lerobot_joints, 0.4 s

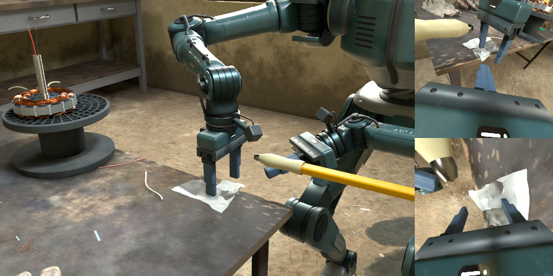R joints 74 51 -88 105 79 -84 -36, 436 -225 14, -2 -1 -100, 100 1 -2, 76. L joints 57 7 -110 110 -24 -72 92, 366 -152 27, 75 -59 -30, -62 -78 -2, 0. Torso joints 125. Camera 1075 221 432, -74 -56 -38, -60 80 -2
{"right_j1.pos": 74.5, "right_j2.pos": 50.7, "right_j3.pos": -88.3, "right_j4.pos": 105.0, "right_j5.pos": 78.7, "right_j6.pos": -83.8, "right_j7.pos": -35.6, "right_grip.pos": 69, "left_j1.pos": 57.1, "left_j2.pos": 7.3, "left_j3.pos": -110.2, "left_j4.pos": 110.3, "left_j5.pos": -23.6, "left_j6.pos": -72.1, "left_j7.pos": 92.2, "left_grip.pos": 0, "t1.pos": 125.2}

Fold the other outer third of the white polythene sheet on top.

{"right_j1.pos": 77.6, "right_j2.pos": 49.3, "right_j3.pos": -88.2, "right_j4.pos": 100.6, "right_j5.pos": 83.4, "right_j6.pos": -86.9, "right_j7.pos": -39.1, "right_grip.pos": 44, "left_j1.pos": 60.7, "left_j2.pos": 8.9, "left_j3.pos": -106.8, "left_j4.pos": 116.2, "left_j5.pos": -11.0, "left_j6.pos": -74.0, "left_j7.pos": 86.6, "left_grip.pos": 0, "t1.pos": 125.9}
